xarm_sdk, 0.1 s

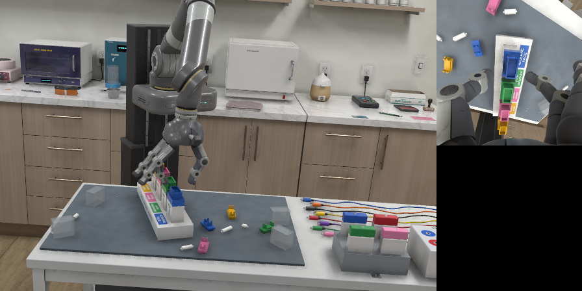R 605 -234 175, -1 -7 -100, -17 -98 7, 57, tips 0 -41 176, 30 113 166, 0 40 178, -30 115 165. Base. Camera 1775 -869 697, -80 52 -30, 53 85 6
arm.set_servo_cartesian([604.9, -234.5, 174.8, 176.1, -0.3, -9.9])
arm.set_gripper_position(320)
arm.move_thumb(0.0, -40.6, 175.9)
arm.move_index(30.3, 112.8, 166.2)
arm.move_middle(0.0, 40.0, 178.0)
arm.move_ring(-30.3, 115.3, 165.1)
base.move(0.0, 0.0, 0.0)

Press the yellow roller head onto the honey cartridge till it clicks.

arm.set_servo_cartesian([603.5, -206.7, 192.6, 176.6, -0.5, 0.1])
arm.set_gripper_position(351)
arm.move_thumb(0.0, -44.0, 176.0)
arm.move_index(30.3, 123.8, 157.2)
arm.move_middle(0.0, 42.4, 177.8)
arm.move_ring(-30.3, 124.3, 158.1)
base.move(0.2, 0.0, 0.0)
